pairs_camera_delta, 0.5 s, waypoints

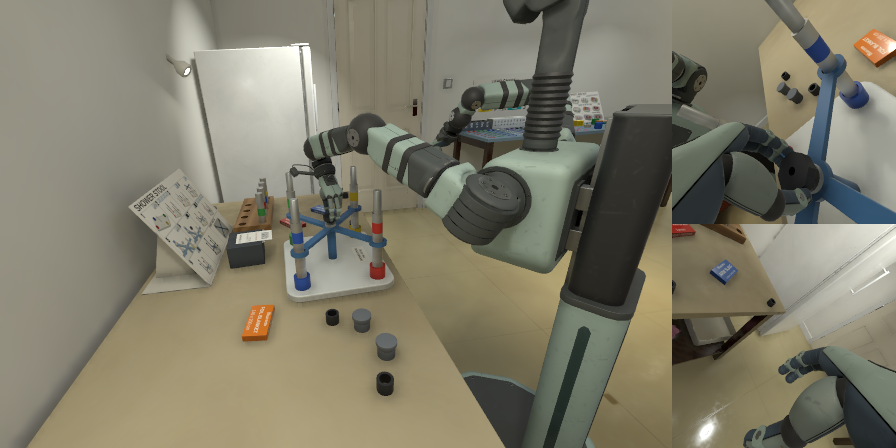R 362 -216 1209, 6 92 39, -48 -31 82, 64, tips 12 0 105, 20 77 105, 5 77 106, -9 34 55. L -16 -27 965, 6 92 39, -41 -33 85, 33, tips 12 -17 104, 20 -64 105, 5 -62 105, -9 -36 47. Base. Camera 521, -5 -92 -40

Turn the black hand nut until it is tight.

R: position x=-1 y=+0 z=+0 rotation rx=+0.0 ry=+0.0 rz=-0.1 grip=+1 thumb thumb_x=+0 thumb_y=+0 thumb_z=+0 index index_x=+0 index_y=+0 index_z=+0 middle middle_x=+0 middle_y=+0 middle_z=+0 ring ring_x=+0 ring_y=+0 ring_z=+0 | L: position x=-1 y=+0 z=+0 rotation rx=+0.4 ry=+0.5 rz=-0.1 grip=+6 thumb thumb_x=+0 thumb_y=+4 thumb_z=+0 index index_x=+0 index_y=-5 index_z=+0 middle middle_x=+0 middle_y=-4 middle_z=+0 ring ring_x=+0 ring_y=+0 ring_z=+0 | base forward=+0 left=+0 turn_left=+0.0
